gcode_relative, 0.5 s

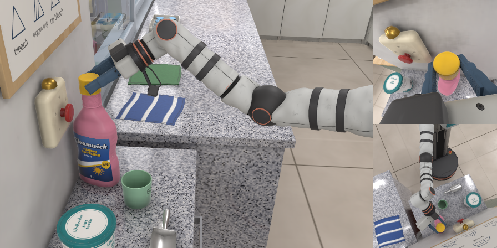R 688 -348 285, 81 30 -50, 35 -94 1, 48. Camera 447 463 684, 2 -86 -51, -100 -4 3

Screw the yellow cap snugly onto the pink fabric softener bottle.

G91 G1 X-1.6 Y0.4 Z6.0 A-0.4 B-2.2 C-0.2 S38.4
